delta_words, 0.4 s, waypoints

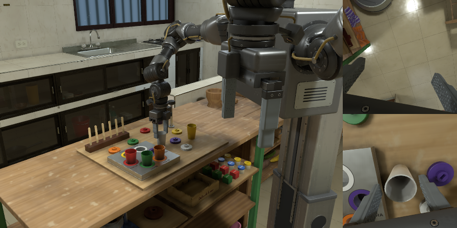R -49 596 1354, 0 100 0, 59 0 80, 61. L 115 187 462, 0 100 0, 27 0 -96, 110. Base. Camera 677, 0 35 94, 100 0 0

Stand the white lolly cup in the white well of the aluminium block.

R right 1 down 6 tipaway 0 close 19 L right 1 B500500500
